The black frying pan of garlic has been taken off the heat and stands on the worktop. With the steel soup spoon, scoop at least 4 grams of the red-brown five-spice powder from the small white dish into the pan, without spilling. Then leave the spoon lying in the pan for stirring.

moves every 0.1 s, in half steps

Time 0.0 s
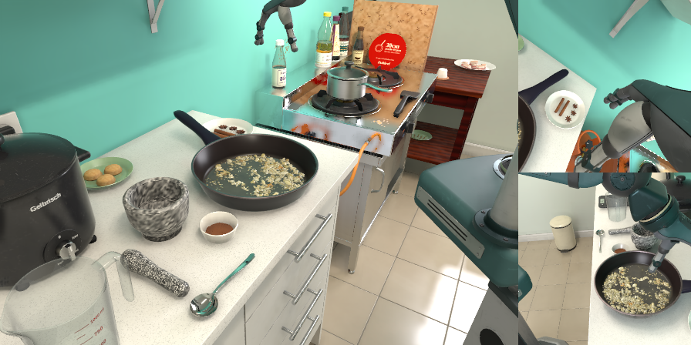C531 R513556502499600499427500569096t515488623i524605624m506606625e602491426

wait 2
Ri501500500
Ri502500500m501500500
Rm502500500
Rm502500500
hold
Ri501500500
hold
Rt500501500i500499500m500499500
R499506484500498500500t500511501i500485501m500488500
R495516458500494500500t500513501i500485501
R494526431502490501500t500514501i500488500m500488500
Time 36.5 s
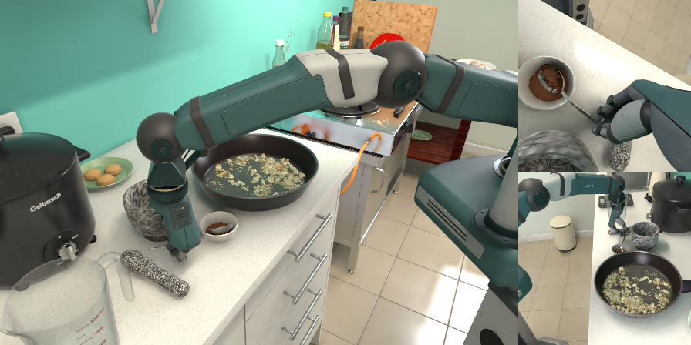C531 R459619385460578548545562435000t516542624i525554625m507554625e550541388

hold
hold
hold
hold
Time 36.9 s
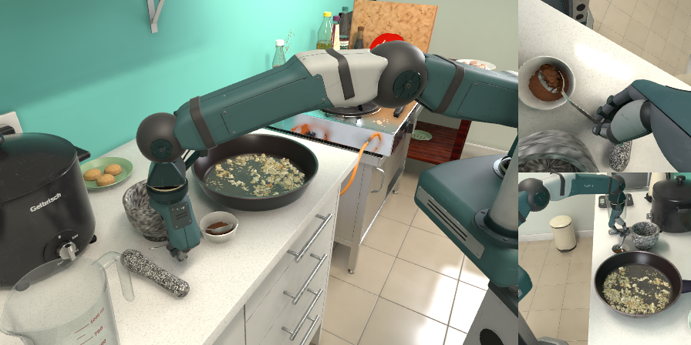C531 R459619385460578548545562435000t516542624i525554625m507554625e550541388

hold
hold
hold
hold
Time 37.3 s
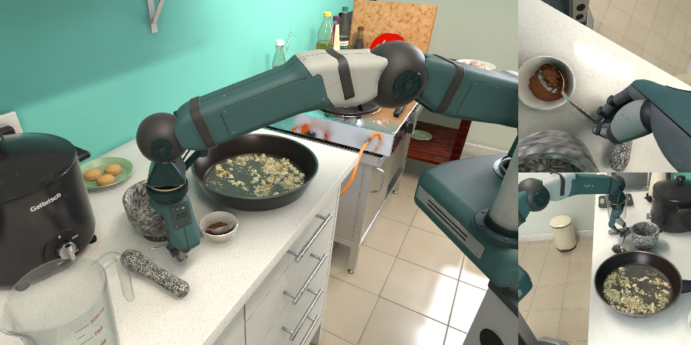C531 R459619385460578548545562435000t516542624i525554625m507554625e550541388

hold
hold
hold
hold
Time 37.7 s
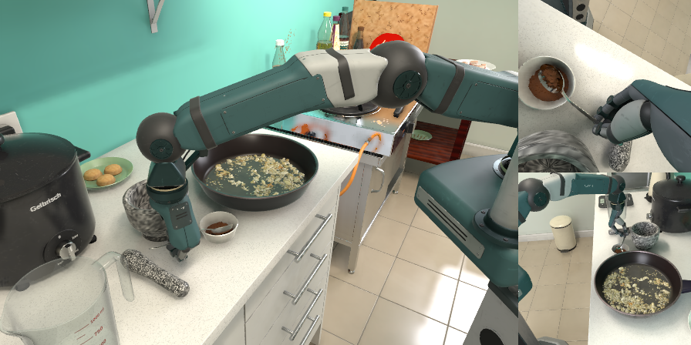C531 R459619385460578548545562435000t516542624i525554625m507554625e550541388

hold
hold
hold
hold
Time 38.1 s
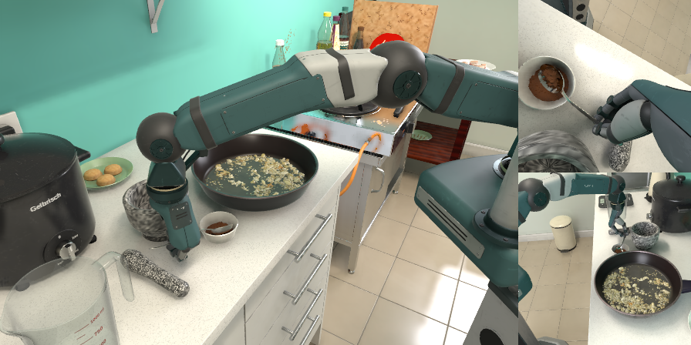C531 R459619385460578548545562435000t516542624i525554625m507554625e550541388

hold
hold
R510486493498490508500
R519474487500478515500
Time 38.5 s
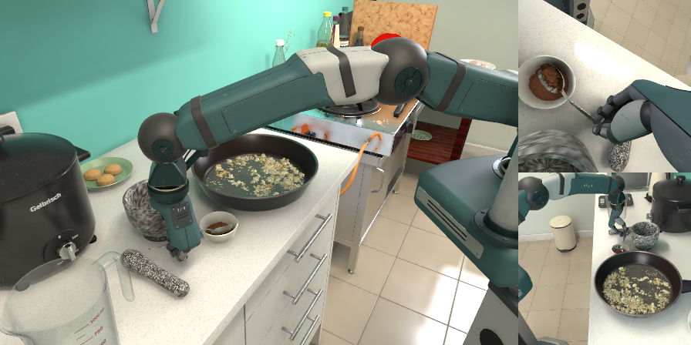C531 R459618385457577546545563437000t516542624i525554625m507554625e551537388

R527466484500470520500
R529468485501470522500
R531472486501470522500
R533476487503470521500
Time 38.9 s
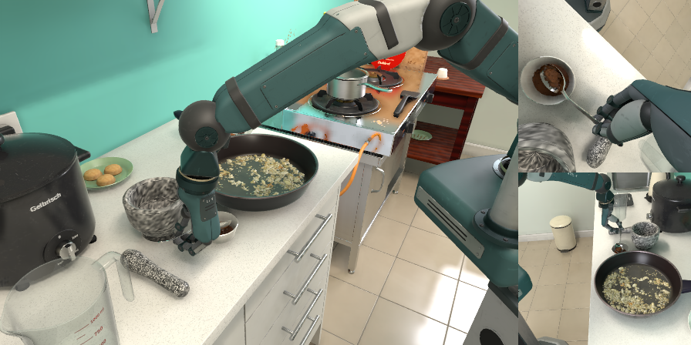C531 R464611381436568535547571448000t516542624i525554625m507554625e562517388

R532480488503470521500
R531486490505470522500
R533490491507472523500
R534492494507472523500
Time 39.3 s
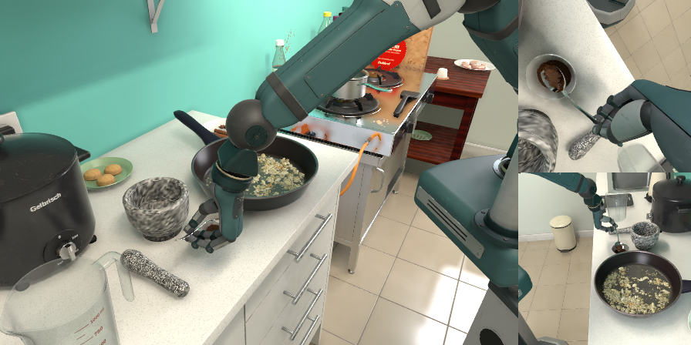C531 R471607378418554520544581461000t516542624i525555625m507554625e572506388

R533496495509472524500
R533498495509474524500
R532502497511474525500
R530504501511476525500
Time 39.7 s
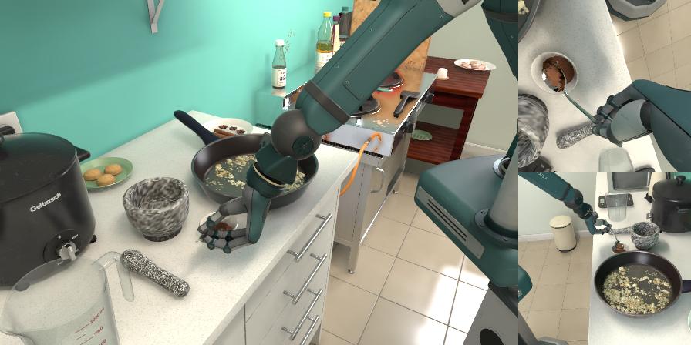C531 R477606376407536505534591475000t516542624i525555625m507554625e579500389

R526506501511478523500
R522506501512480521500
R514504502508488512500
hold
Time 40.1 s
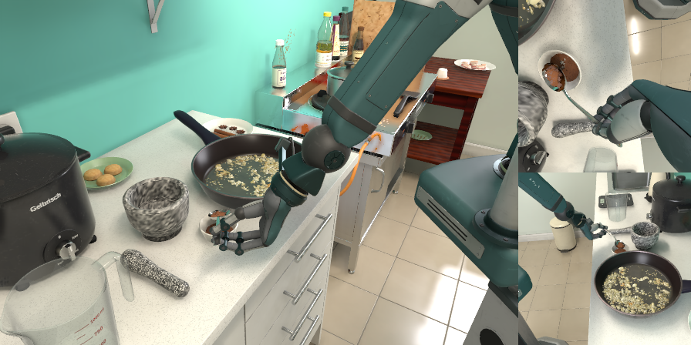C531 R482607376403522495523596487000t516542624i525555625m507554625e581498390

R502500501500500500500
R500500500
hold
hold
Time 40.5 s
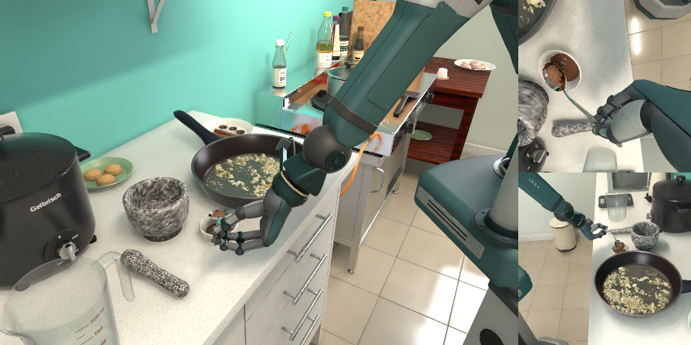C531 R482607376403522495523596487000t516542624i525555625m507554625e581498389

hold
R506484516502500505500
R512466532502502510500
R514458546502504510500
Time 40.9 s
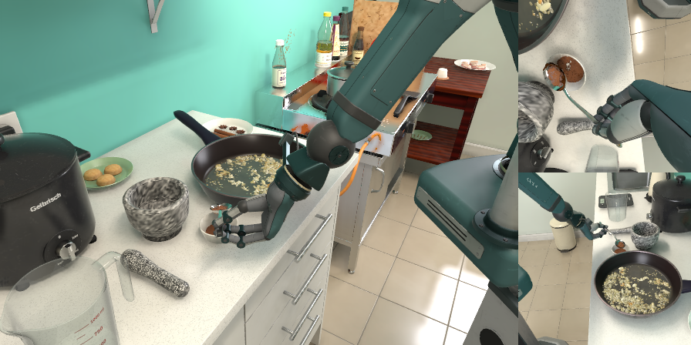C531 R483603379402519495519597487000t516542624i525555625m507554625e584496391

R512460554502508510500
R508472563497514507500
R506484569492520503500
R505488571490524502500
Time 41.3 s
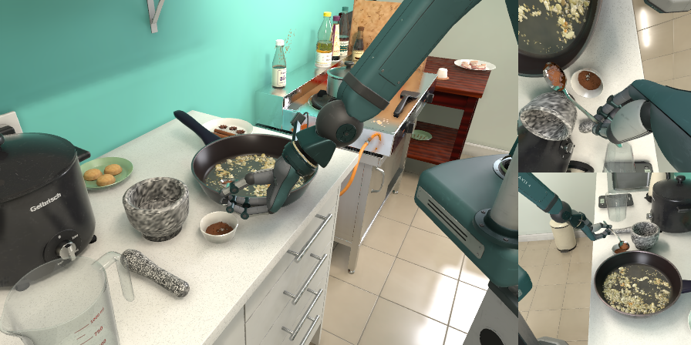C531 R485597392401514505513598483000t516542624i525555625m507554625e589493396

R503490570488526503500
R500490557482528505500
R495488544479528508500
R491488538476528509500
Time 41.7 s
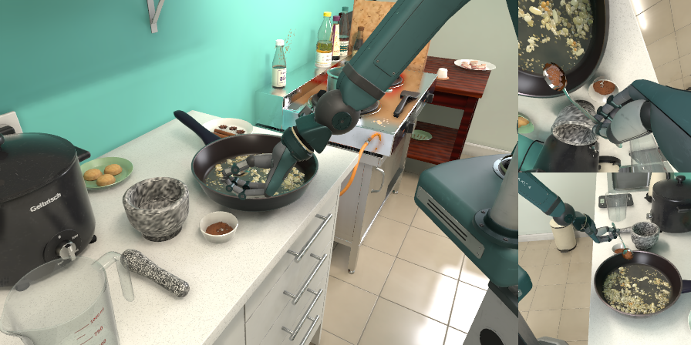C531 R485594405403512523505595469000t516542624i525555625m507554625e590492399

R491488533475528511500
R492488532477526511500
R493488530477524511500
R493488530474526512500
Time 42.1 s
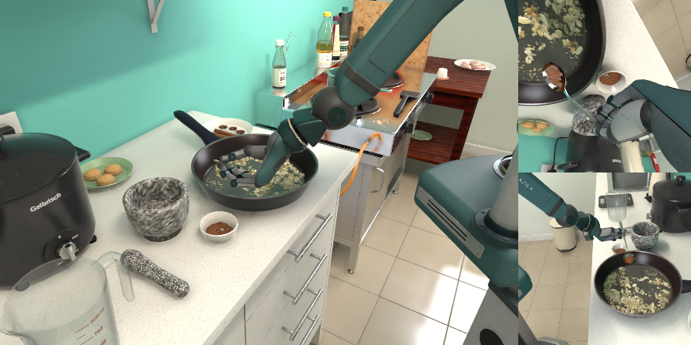C531 R483592412409511540489587452000t516542624i525555625m507554625e590492400

R495488531474526512500
R496490531474524512500
R498490532474524512500
R501490531474524512500
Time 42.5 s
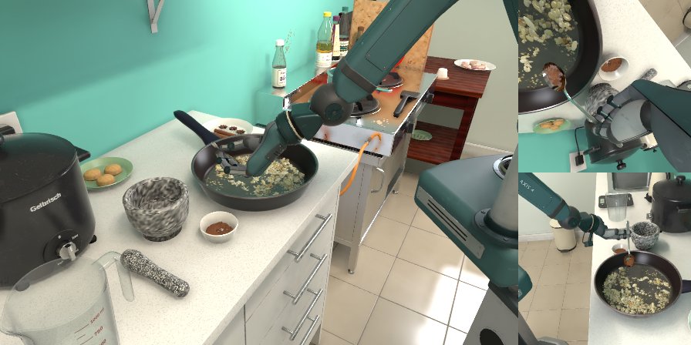C531 R483589420417512554471574439000t516542624i525555625m507554625e590492402

R504492530475522515500
R505492531475522515500
R505494531474522514500
R506496529474522514500
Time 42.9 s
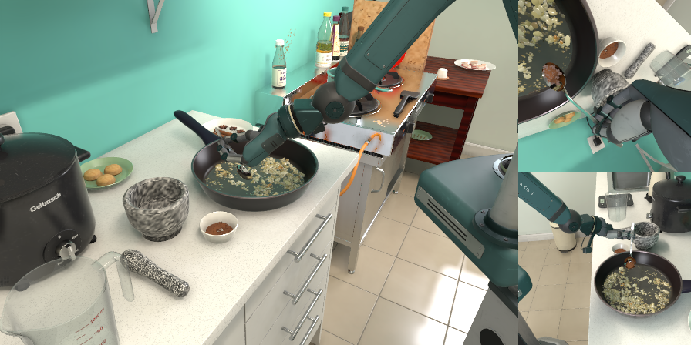C531 R484588427425515565453557432000t516542624i525555625m507554625e590492404

R508498530473520516500
R511498529475520517500
R512500530475520517500
R514502531473520516500i496488495m498490495
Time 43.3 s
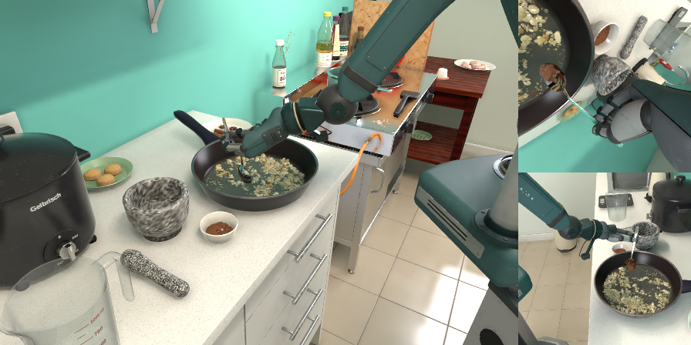C531 R486588433434521572437535431000t516542624i525555625m507554625e590492406

R515504529473518516500
R518506528474518519500
R520508529474518519500i498487494m500492496
R520510527472516518500
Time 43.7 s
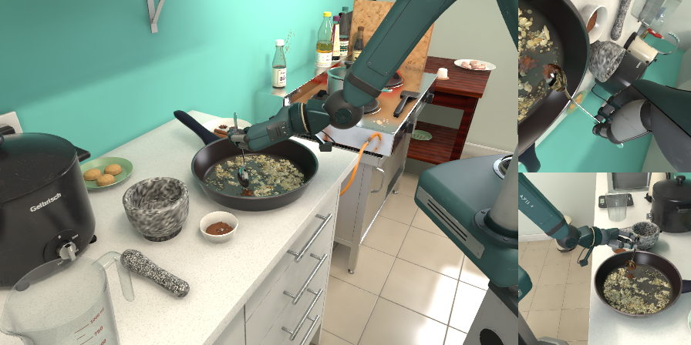C531 R490590440440528575424512436000t516542624i524555625m505554625e589493409

R519510526474516519500
R519508520476514518500
R515498511482508516500i496489496m500490496
R499466482499498511500
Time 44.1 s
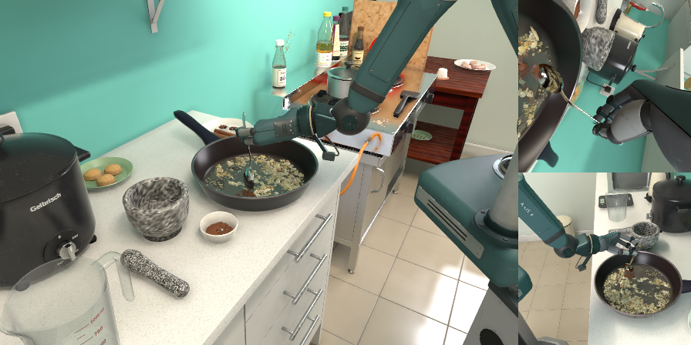C531 R494591444444534575418490443000t516542624i525554625m506554625e588494411

R486436454515486505500
R482428434523482502500
R478438424526478501500
R472462412525476503500
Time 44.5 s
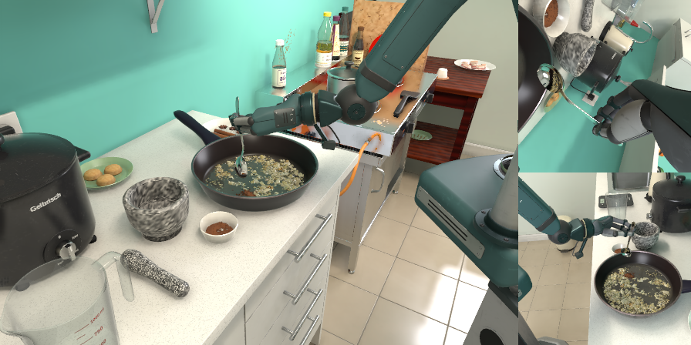C531 R490577431434522572426498432000t516542624i524554625m507554626e595490405

R470486402524476505500
R472508403522476504500i497488494m498490494
R475522411518480504500
R476534429510484502500
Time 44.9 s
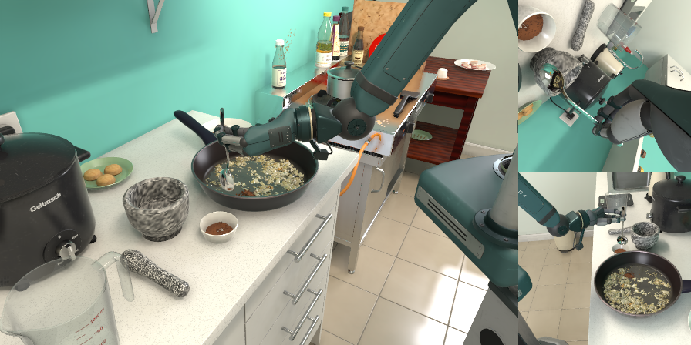C531 R483576411422508562439508421000t515542624i523554625m505553625e590492400

R478542448504490502500i498488495m500492496
R481544460502492501500
R487540467500494500500
R494524480
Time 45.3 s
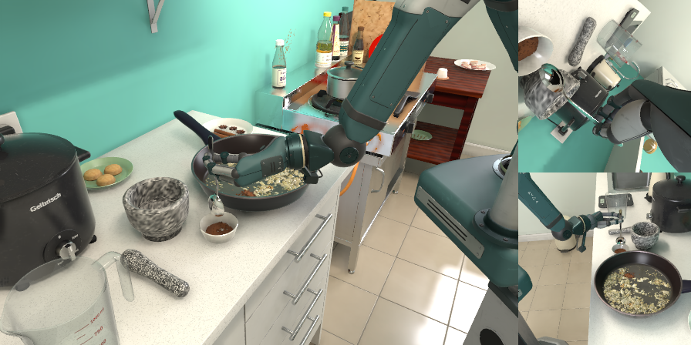C531 R479586402418507557444509418000t515542624i524554625m505554625e581498397

hold
hold
R501500498500500500500
R500504500
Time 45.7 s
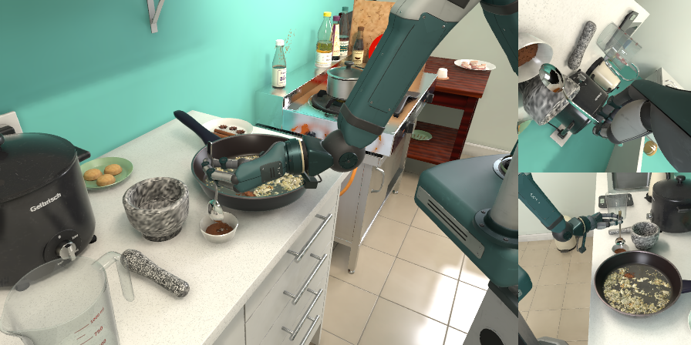C531 R479587400418507556444509417000t515542624i524554625m505554625e580499397

R499516502496500505500
R497532505492502507500
R497540507492502507500
R497536505
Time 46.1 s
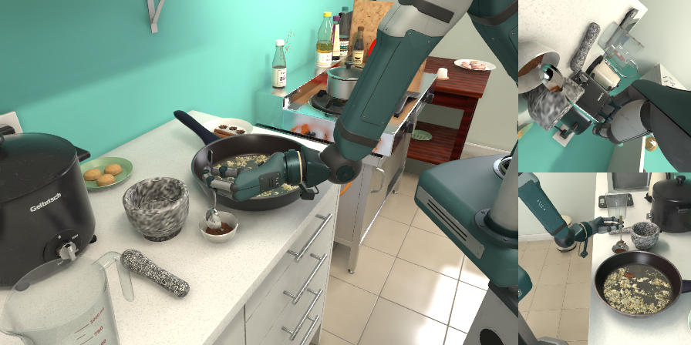C531 R478593401418506557443503418000t515542624i524554625m505554625e573504397

R498522504504500497500
R497508505508500493500
R500502509509500491500
R507500514506502492500
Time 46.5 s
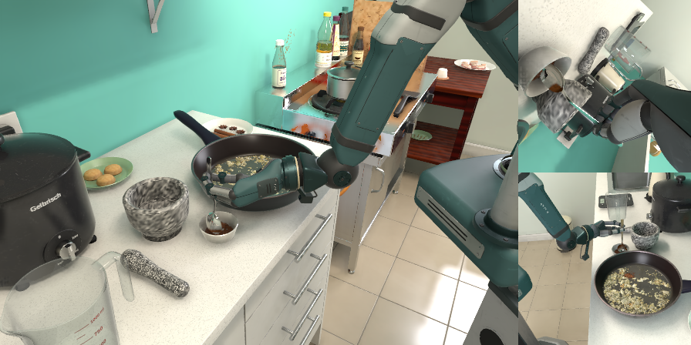C531 R478596403419507558443510418000t515542624i524554625m505554625e573504398

R515498516
R520498514501502498500
R524500511500502500500
R522498504
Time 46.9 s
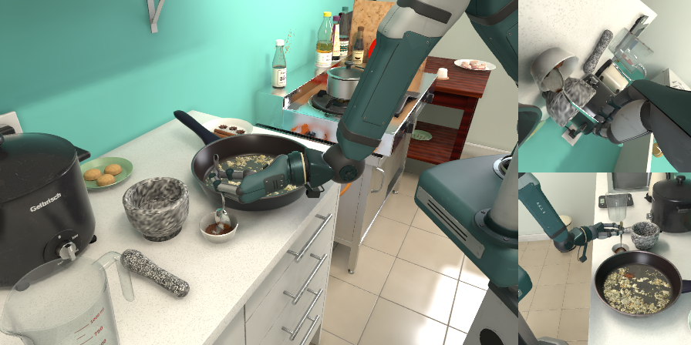C531 R482596406420508559442511419000t515542624i524554625m505554625e574503398

R509492491499498502500
R492486479498496504500
R488490474492496507500
R489498475489496510500
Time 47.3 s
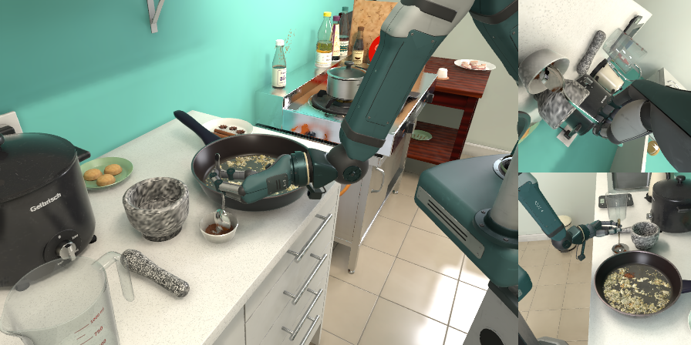C531 R481594402418507557443507418000t515542624i524554625m505554625e575503397

R495508482492498507500
R499514488499498502500
R503508493507498494500
R507502494511498490500
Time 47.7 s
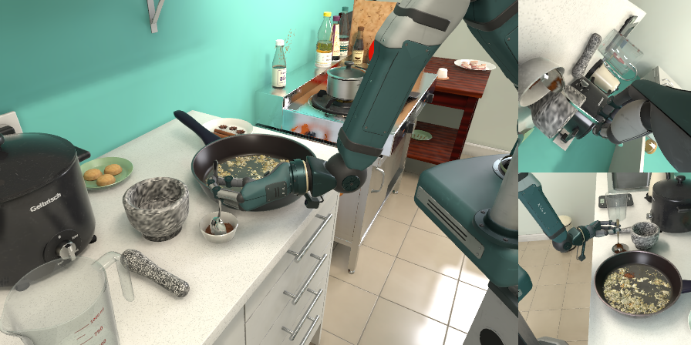C531 R481596399417507556445505417000t515542624i524554625m505554625e573504396

R514498502509500491500
R516498512
R515500520501504498500t502521492m500491496
R510500522
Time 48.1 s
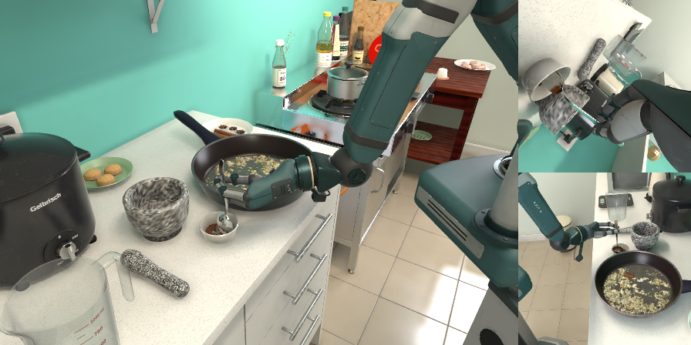C531 R484596401418508557444511418000t515542624i524554625m506554625e575502397

R502500519504504497500
R494500513508502493500
R484500497518496486500
R477502483525492481500
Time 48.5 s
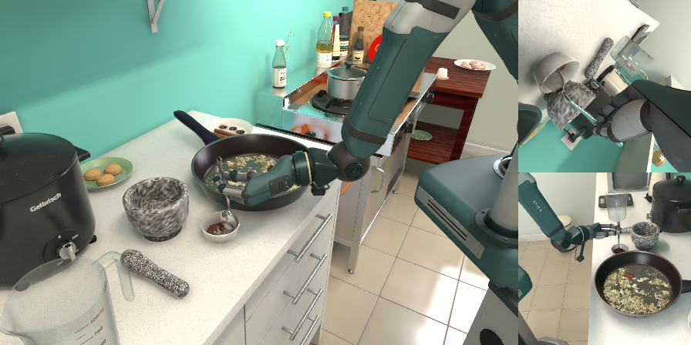C531 R482596403418508557445520419000t515542625i524554625m506554625e576501397

R476506476526490477500
R479506475526488477500
R481510474528486478500
R482512472528484478500
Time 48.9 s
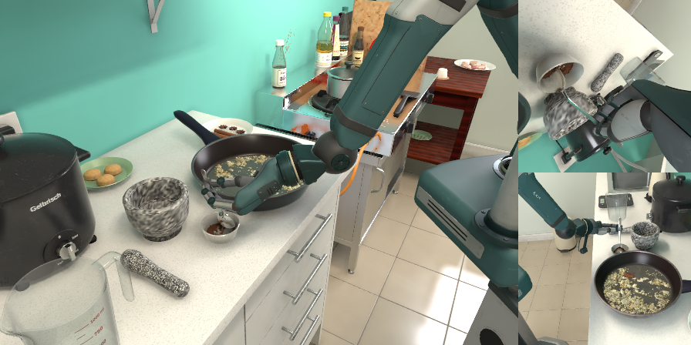C531 R477598398415511551458545421000t515542625i524554625m506554625e578500395

R485514471527484480500
R489516471526482481500
R491518472526482481500
R495518473527480484500
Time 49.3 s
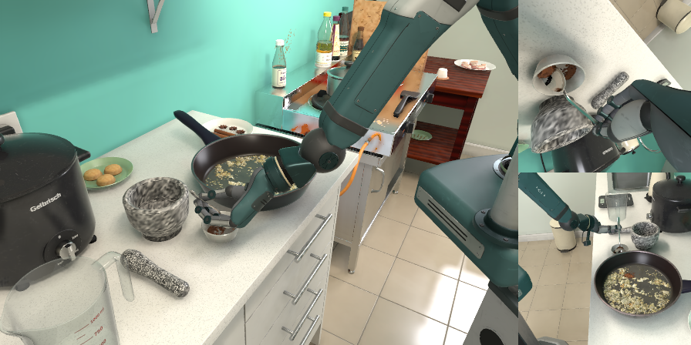C531 R474601391410514542477566429000t515542625i524554625m506554625e578500393

R499518473528478487500
R501518474527478488500
R505518476527478488500
R508518477527476488500
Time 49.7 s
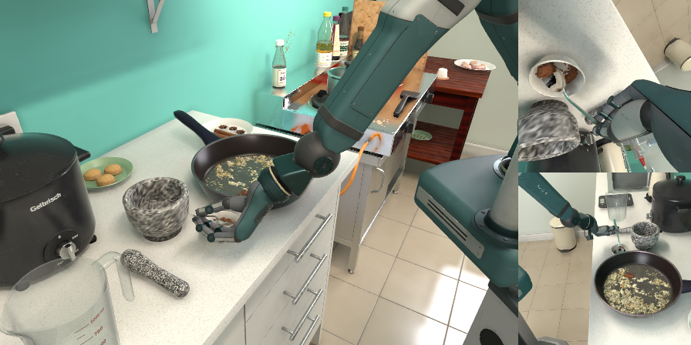C531 R474606385406515530495581442000t515542625i524554625m506554625e576502391

R511516481527476490500
R513514482526476492500
R514512484527474495500
R517506488526474497500
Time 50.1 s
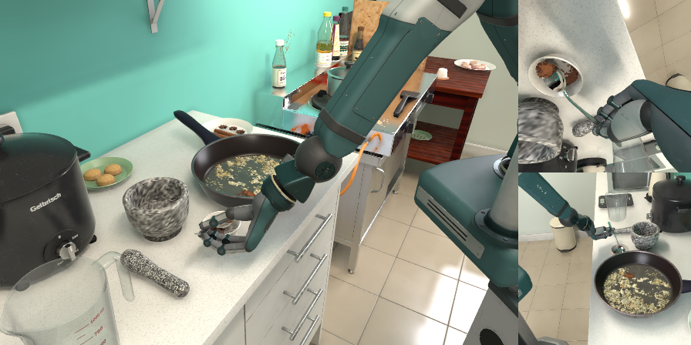C531 R476609381402516514509591461000t515542625i524554625m506554625e576502390

R518498489523476498500
R518488489521478499500
R515484492518480499500
R514484493516484499500
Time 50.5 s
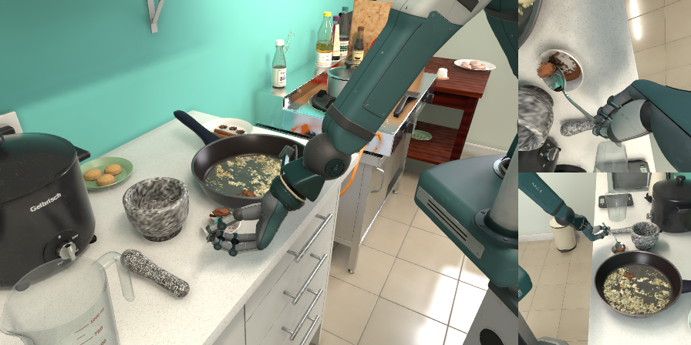C531 R480607378401516500515596478000t515542625i524554625m506554625e579500390

R508488497509490500500
hold
R500500500
hold
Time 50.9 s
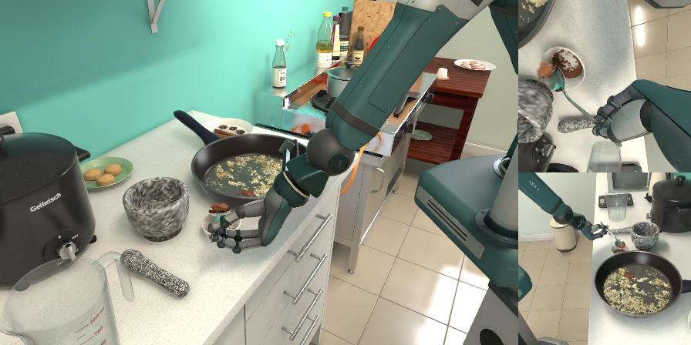C531 R481606377401516497516597483000t515542625i524554625m506554625e581498390

hold
hold
hold
hold
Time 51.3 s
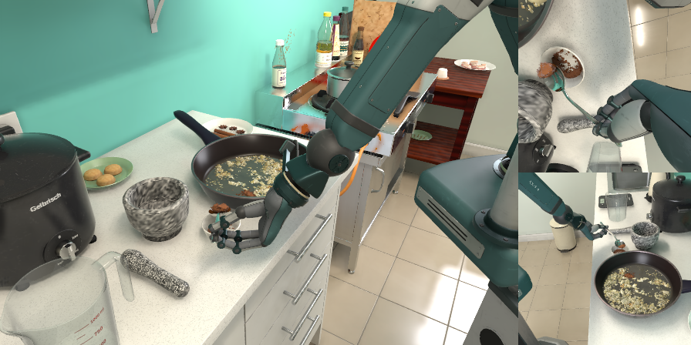C531 R481606377401516497516597483000t515542625i524554625m506554625e581498390

R507484514503500499500
R513466528504500500500
R516460543503506499500
R512464554500512500500
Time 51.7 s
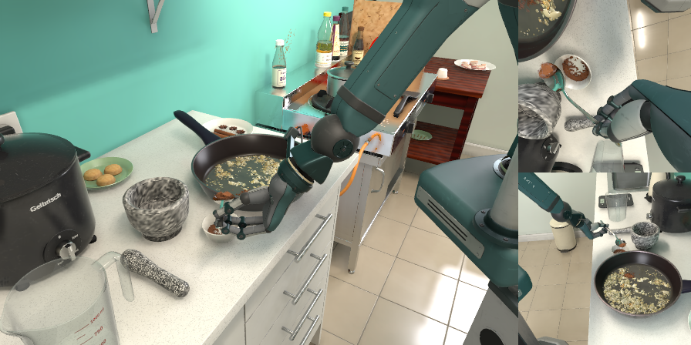C531 R483600382401516499516597484000t515542625i524554625m506554625e586495392

R507476565496518500500
R502484572488524501500
R499488572486528502500
R497488567485528504500
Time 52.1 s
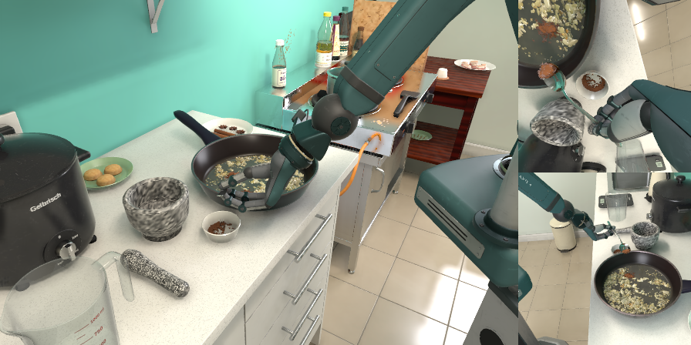C531 R484596397402516514512596475000t515542625i524554625m506554625e589492397

R494488555481528507500
R493488543478528510500
R492488536477528511500
R493488534478526514500
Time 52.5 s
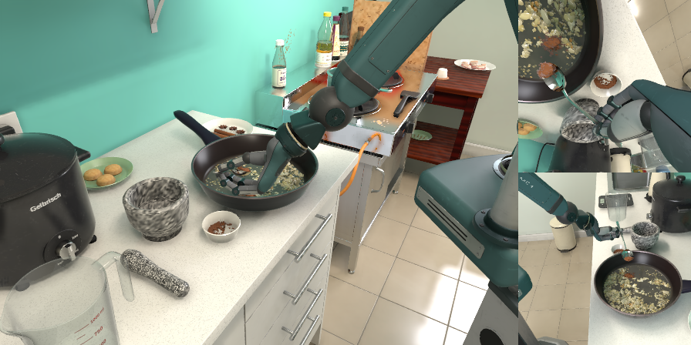C531 R483593408406514532499591458000t515542625i524554625m506554625e590492399

R494488532478524514500
R495488529476524513500
R497490530476524513500
R498490532475524515500t502521491m499490495
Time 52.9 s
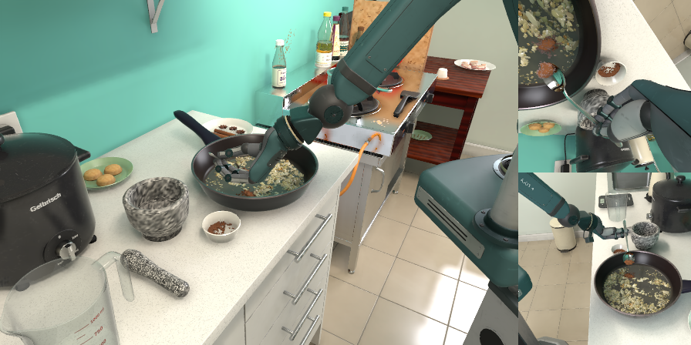C531 R482591415412511547481581444000t515542625i524554625m506554625e590492401

R500490533475524515500
R501490531476522513500
R501490531475522515500
R503492532475522515500
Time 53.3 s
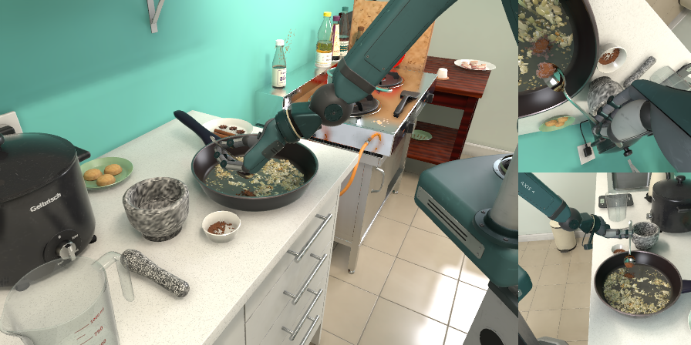C531 R482589422420512559462566435000t515542625i524554625m505554625e590492403

R505494531474522514500
R505494531474520514500
R508494530474520514500
R510498531474520514500
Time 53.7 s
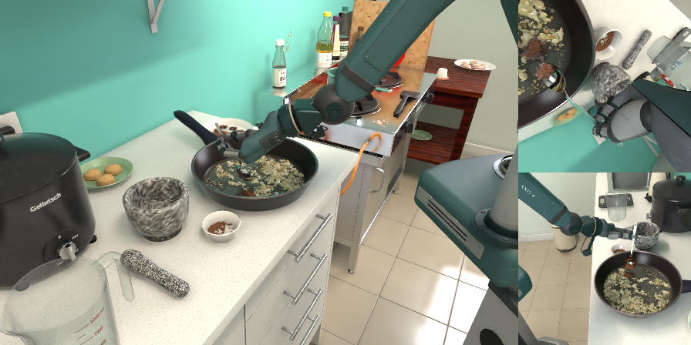C531 R484588429429517568445547431000t515542625i524554625m505554625e590492405

R510498531474520514500
R510500531474520514500
R512502530474518514500
R515504529474518514500
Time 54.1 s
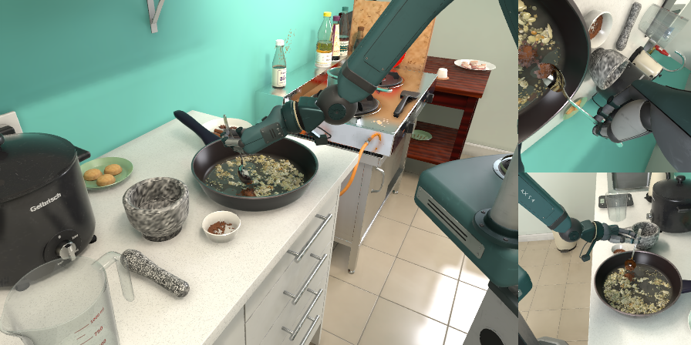C531 R486588436437525573431526432000t515542625i524554625m505554625e589493407

R517506530473518516500
R516506527473518516500
R518508528472518518500
R520512527472516518500
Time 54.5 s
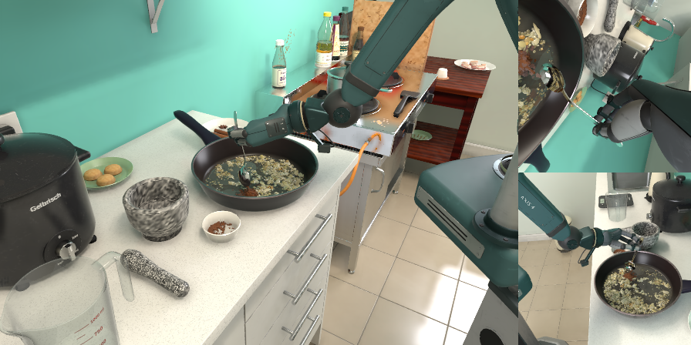C531 R490590442443534575421502439000t515542625i524554625m505554625e589494410

R520514527472516518500
R518512524475514517500
R511494505487506514500
R503472484502498510500
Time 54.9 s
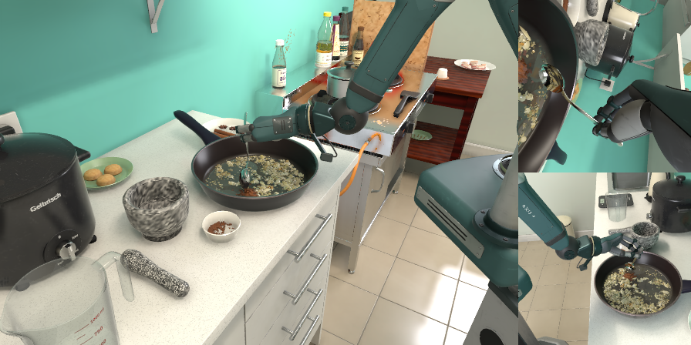C531 R494592446445540574417482448000t515542625i524554625m505554625e587495412

R494446460515490505500
R487430443525484503500
R482436430529480505500
R479452422529478505500
